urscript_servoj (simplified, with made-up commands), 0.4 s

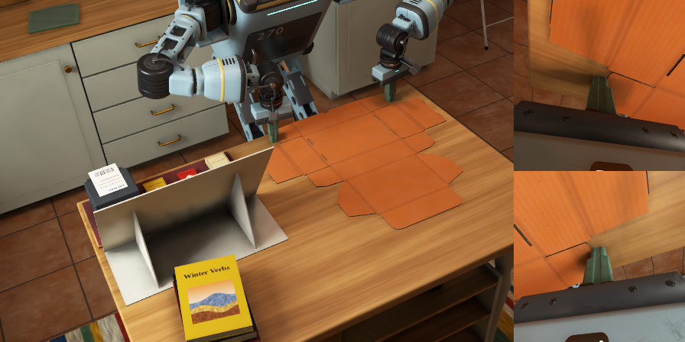R joints 119 50 -99 125 81 -82 85, 416 -204 12, 0 -1 -100, -15 -99 1, 0. L joints 127 47 -108 124 83 -77 84, 424 199 12, 0 2 -100, 12 -99 -2, 0. Torso joints 308. Base. Camera 1814 -821 1163, -71 28 -64, 43 90 -9
right: servoj([2.0827, 0.8747, -1.7309, 2.1871, 1.4095, -1.4359, 1.4820])
right: rq_move(255)
left: servoj([2.2233, 0.8258, -1.8914, 2.1590, 1.4541, -1.3388, 1.4615])
left: rq_move(255)
set_torso([0.308])
set_base([0.000, 0.000, 0.0000])

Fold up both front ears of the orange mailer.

right: servoj([2.0911, 0.8812, -1.7412, 2.1841, 1.4110, -1.4247, 1.4725])
left: servoj([2.2179, 0.8114, -1.8852, 2.1560, 1.4536, -1.3260, 1.4817])
left: rq_move(252)
set_base([0.000, 0.000, -0.0001])
